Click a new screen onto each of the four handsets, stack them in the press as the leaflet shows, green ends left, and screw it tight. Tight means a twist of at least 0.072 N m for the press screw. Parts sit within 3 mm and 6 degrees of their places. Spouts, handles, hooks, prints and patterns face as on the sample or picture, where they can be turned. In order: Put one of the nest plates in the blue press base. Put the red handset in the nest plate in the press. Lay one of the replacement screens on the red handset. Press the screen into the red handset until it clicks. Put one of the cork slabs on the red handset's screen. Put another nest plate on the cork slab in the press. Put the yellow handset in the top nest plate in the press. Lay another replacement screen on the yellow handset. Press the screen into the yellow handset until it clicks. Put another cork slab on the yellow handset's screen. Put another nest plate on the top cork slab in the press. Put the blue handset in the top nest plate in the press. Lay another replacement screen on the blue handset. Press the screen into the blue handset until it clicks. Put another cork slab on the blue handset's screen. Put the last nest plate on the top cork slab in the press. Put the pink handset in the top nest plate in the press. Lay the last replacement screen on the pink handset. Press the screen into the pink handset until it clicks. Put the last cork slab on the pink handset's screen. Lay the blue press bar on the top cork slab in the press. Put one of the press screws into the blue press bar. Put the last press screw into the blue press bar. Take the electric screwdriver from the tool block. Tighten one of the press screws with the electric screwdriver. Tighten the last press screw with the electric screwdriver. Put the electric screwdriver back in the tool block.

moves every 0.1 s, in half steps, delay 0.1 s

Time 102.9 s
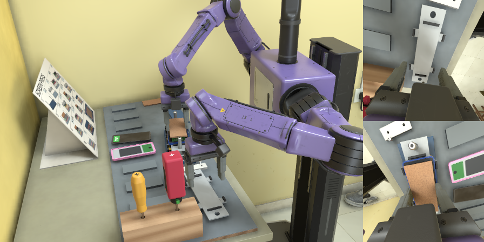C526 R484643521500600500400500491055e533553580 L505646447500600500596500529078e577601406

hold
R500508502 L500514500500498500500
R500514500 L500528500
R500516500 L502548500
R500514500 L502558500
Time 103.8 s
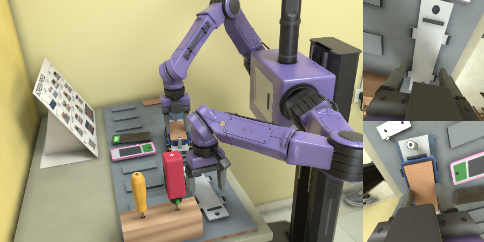C526 R484646521500600500400500491055e532554579 L505657447500600500595500530078e577604405

L500514500
hold
hold
hold
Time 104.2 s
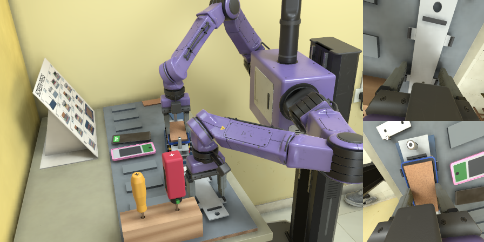C526 R484646521500600500400500491055e532554579 L505660447500600500595500530078e577605405

R500500500500500500521 L500498500500500500474
hold
hold
hold
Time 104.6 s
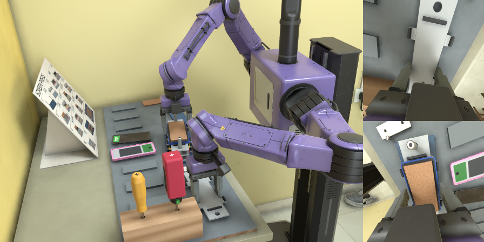C526 R484646521500600500400500491076e532554579 L505660447500600500595500530056e577605405

R500496502 L500498502500500500494
R500484502 L500488502
R495470507500504500500 L500474502
R481466519500518500500 L500446500
R463472534500532500500 L500424502
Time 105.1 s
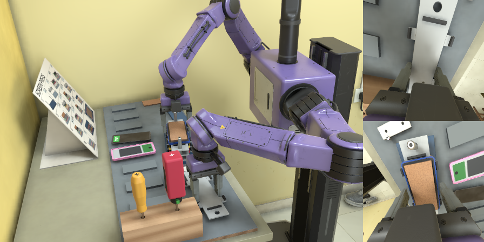C526 R484644521500600500400500491076e532553580 L505659447500600500595500530056e577604405

R444484554500550500500 L496404515
R426492569500564500500 L491398534500502500500e476444514
R417498578500574500500 L481406570500506500500
R412500583500578500500 L472424604500510500500
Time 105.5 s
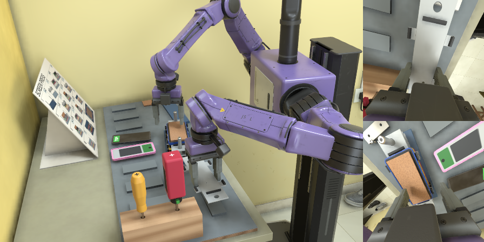C526 R476641528500600500401500516076e532553582 L504645449500600500595500530056e576598406

R412500583500578500500 L463452632502512500500
R410500583500578500500 L459474648502512500500
R412500583500578500500 L458492655502514500500e398422581
R412500581500578502500 L459498659502514502500e395436592
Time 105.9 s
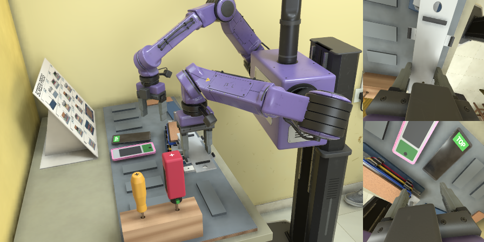C526 R461640542500600500418500558076e527556583 L499634468500600499597500524056e563581415

R412500581500576502500 L459500659502514502500e398450598
R414500581500576502500 L459502657502514502500e402460607
R416500581500574500500 L460504652502514502500e410472610
R421500576500570500500 L463506644502512502500e420482608
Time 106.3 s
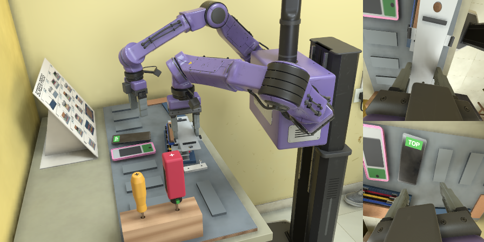C526 R446640555500600500452500588076e521561583 L491634493501600499599500516056e546571431

R437506559502556500500 L470512614502510502500
R456510542502538502500 L479516580
R477510520500520502500 L489516542
R491506508500510502500 L495508517
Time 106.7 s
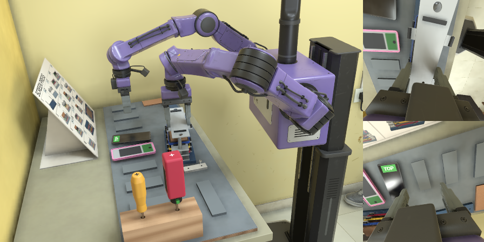C526 R434641566501600500485500599076e513568585 L485636514501600499599500510056e534569447

hold
hold
hold
L498506500500502500500
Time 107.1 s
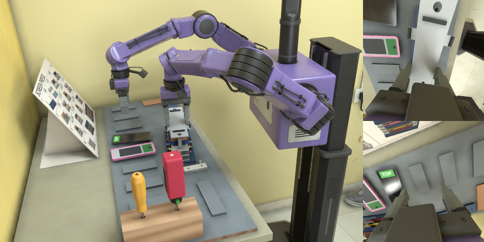C526 R433642566500600500490500599076e512569585 L485637516500600500600500510056e533569449

R500498500 L500514498
L500528498
L500536498
L500534500
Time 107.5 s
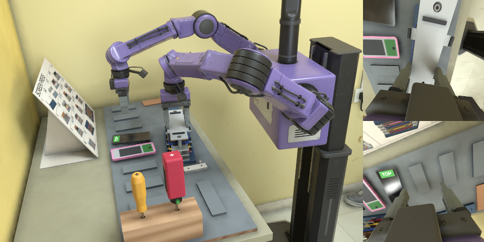C526 R433642566500600500489500599076e512569585 L484640516500600500600500509056e532570448

L500524500
L500516500
L500510500
L500508500
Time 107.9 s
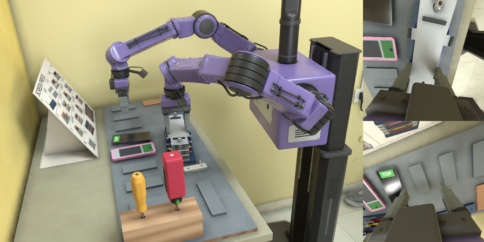C526 R432642567500600500489500599076e512569585 L484644516500600500600500509056e531571448

hold
hold
hold
L500502500498500500526
hold
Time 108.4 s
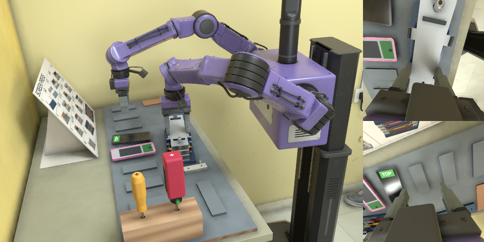C526 R433642567500600500489500599076e512569585 L484645516500600501600500509056e530572448

hold
hold
L500490500
L500474500e506496497
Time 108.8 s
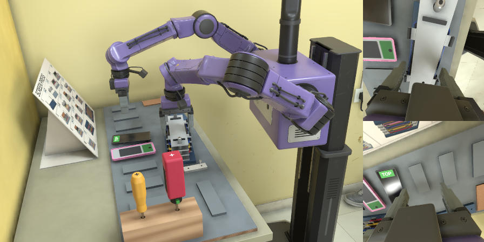C526 R432642567500600500489500599076e512569585 L484645516500600500600500509082e530572448

L494464499500492500500e506492501
L484462499500480500500
L469470497500460500500
L453482498500440500500
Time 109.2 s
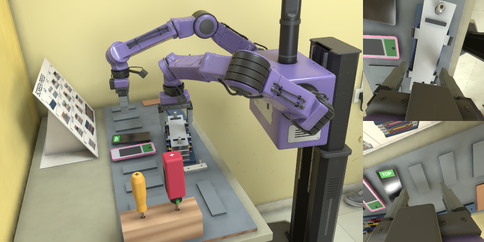C526 R433642566500600500489500599076e512569585 L483640516500600500599500513082e531570449

L439492498500424500500
L431498497500416500500e487492547
L429500497500412500500e485498547
L428500495500410500500e484500549
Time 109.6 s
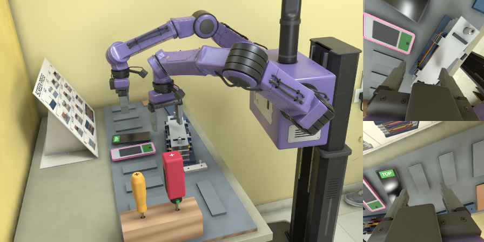C526 R433642567500600500489500599076e512569585 L474638515500600500587500550082e531568455

L428500495500410502500e482502554
L428500495500410502500e482506554
L429500497500412502500e479512556
L429502497500412502500e477518556
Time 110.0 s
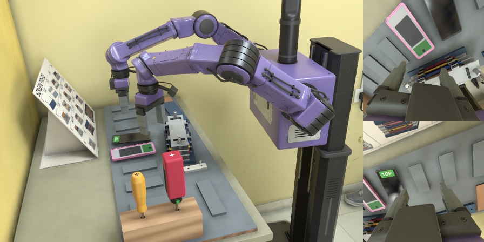C526 R433642567500600500489500599076e512569585 L462638514501600500550500587082e527568464

L429518497500412502500e472528555
L433544497500416502500e468540552
L441558497500428502500e467546544
L455560499500446500500
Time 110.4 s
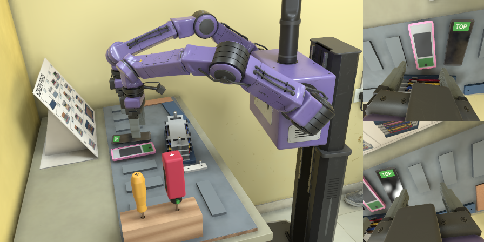C526 R433642567500600500489500599076e512569585 L450641514500600500501500600082e523572473

L471544499500466500500
L488526500500482502500
hold
hold
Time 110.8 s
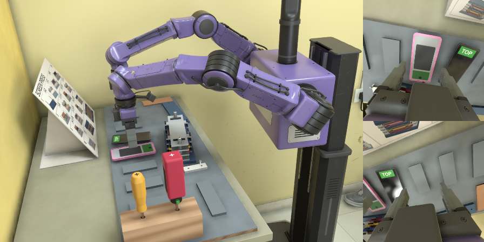C526 R432642567500600500489500599076e512569585 L444649513501600500475500597082e519579478

L500500500500500500500
L500500500
hold
L500502500
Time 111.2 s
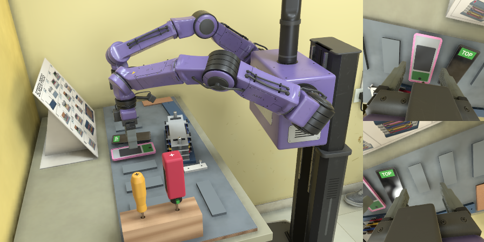C526 R433642567500600500489500599076e512569585 L444650513500600500474500597082e519579478

L502518500
L502536498
L502548500
L500546498
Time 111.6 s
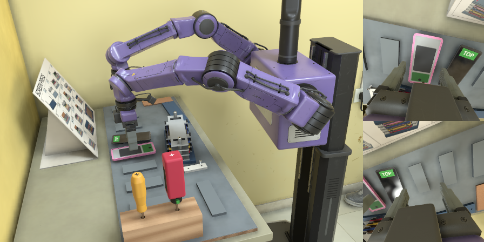C526 R433642567500600500489500599076e512569585 L444652513500600500475500597082e518579478

L500538500
L500526500
L502514500
hold
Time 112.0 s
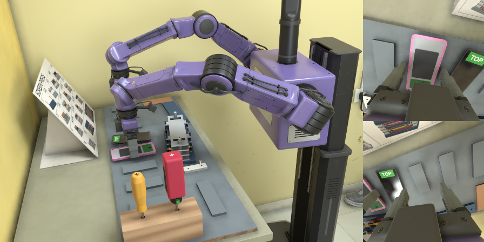C526 R432642567500600500489500599076e512569585 L444659513500600500475500597082e517581478

hold
L500500500
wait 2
L500500500500500500485
hold
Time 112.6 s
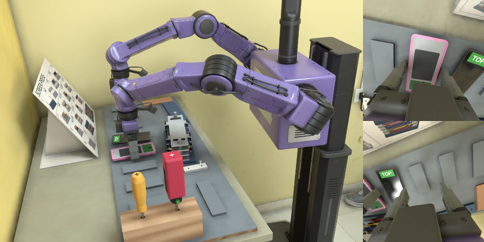C526 R432642567500600500489500599076e512569585 L445660513500600500475500597082e517582478

hold
hold
L500490500500500500494
L500476500500502500500
L507444503500508500500
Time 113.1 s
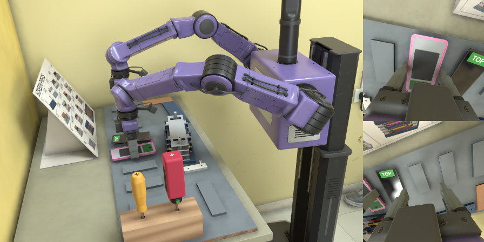C526 R432642567500600500489500599076e512569585 L444659513500600500475500597071e517582478

L517406503500520500500
L534382507500540500500e529448479
L550380508500560500500e535444468
L561404512500576498500e536450460
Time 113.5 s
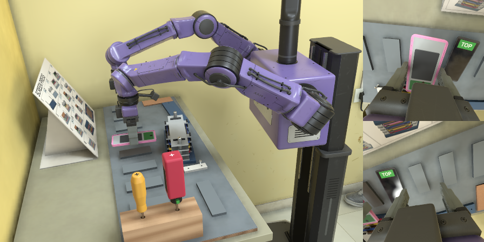C526 R432642567500600500489500599076e512569585 L448644514500600500489500599071e520576476

L567438513500584498500e531460456
L571470513500588498500e527470453
L571488515500590500500e523480452
L573496514500590500500e519488452
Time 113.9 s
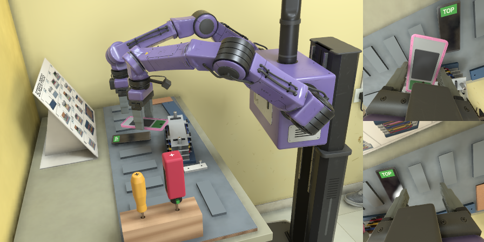C526 R432642567500600500489500599076e512569585 L459634516500600500536500593071e526568469

L573498514500590500500e517494453
L573498514500590498500e513500453
L571498515500590498500
L569504513500588500500
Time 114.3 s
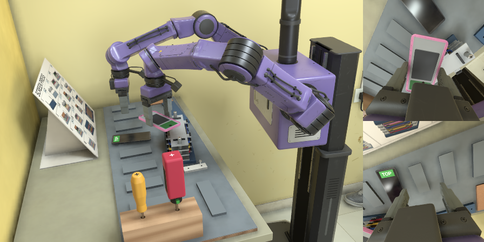C526 R433642567500600500489500599076e512569585 L471634519500600500578500563071e529567461

L567514513500584500500
L558524511500572500500
L544534509500556498500e490522475
L527532506500536498500e489522484
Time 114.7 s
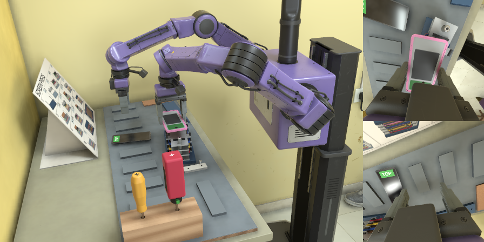C526 R433642567500600500489500599076e512569585 L481637521500600500598500520071e530568455

L515522504
hold
hold
hold
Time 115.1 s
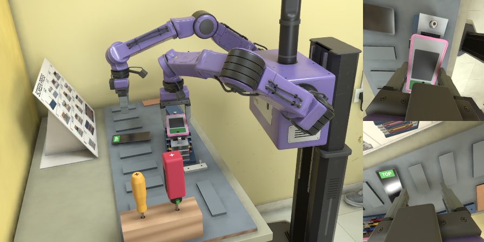C526 R432642567500600500489500599076e512569585 L484640522500600500600500509071e529571453

L500498500
L500500500
L500508500
L500516500500500502500
L500520500
